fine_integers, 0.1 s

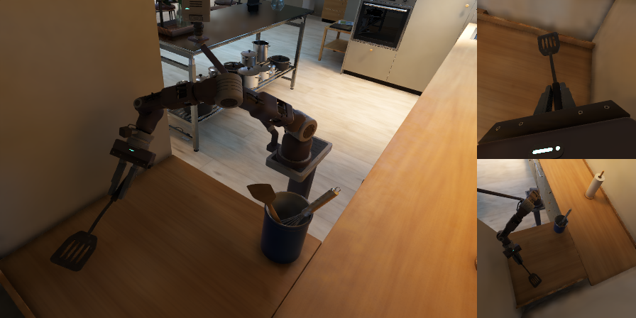R 644 -282 106, 69 10 -72, 40 -88 26, 20. Camera 931 341 730, -64 -46 -62, -61 79 5
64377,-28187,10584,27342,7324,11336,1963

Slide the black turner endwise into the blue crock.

62079,-27090,13747,26366,9644,10848,47
